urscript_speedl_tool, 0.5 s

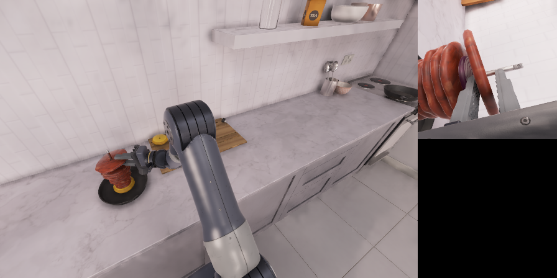R -359 510 489, -100 8 5, -8 -100 1, 23. Base. Camera 701, 0 63 77, 100 0 0

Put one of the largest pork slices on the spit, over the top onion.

speedl(in_tool([-0.005, -0.007, -0.119, 0.01, -0.06, 0.01]), a=5)
rq_move(187)
set_base([0.000, 0.000, 0.000])
